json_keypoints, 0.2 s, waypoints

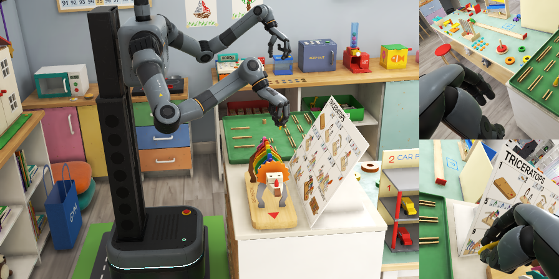R 557 -357 166, 3 -4 -100, 79 -61 4, 0, tips 17 40 123, 25 61 125, 6 52 123, -14 43 56. L 633 274 255, -22 -24 -95, -92 36 12, 42, tips 17 -17 124, 26 -76 125, 6 -76 124, -13 -40 66. Base. Camera 344 -1961 814, -2 92 -40, 100 0 -6
{"right": {"points": [554.3, -352.1, 285.7, 549.3, -350.9, 165.4, 565.2, -363.2, 166.3], "thumb": [16.6, 40.0, 123.0], "index": [24.8, 61.2, 124.9], "middle": [5.6, 52.1, 123.1], "ring": [-13.6, 43.1, 56.5]}, "left": {"points": [658.6, 303.5, 368.1, 604.0, 285.6, 258.3, 661.6, 263.0, 251.0], "thumb": [17.0, -17.4, 123.7], "index": [26.2, -76.2, 125.0], "middle": [5.6, -76.3, 124.5], "ring": [-13.1, -40.4, 66.2]}, "base": [0.0, 0.0, 0.000]}

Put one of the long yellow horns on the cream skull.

{"right": {"points": [544.1, -402.7, 298.5, 538.6, -401.8, 178.1, 555.0, -414.5, 179.1], "thumb": [18.8, 50.9, 119.1], "index": [23.8, 51.5, 121.7], "middle": [5.6, 52.2, 123.1], "ring": [-13.4, 42.2, 56.4]}, "left": {"points": [659.4, 304.8, 367.9, 603.9, 286.3, 258.5, 662.1, 263.2, 251.1], "thumb": [16.9, -17.0, 123.7], "index": [26.7, -76.2, 125.0], "middle": [5.6, -76.8, 124.4], "ring": [-13.2, -40.4, 66.3]}, "base": [0.0, -0.2, -0.001]}
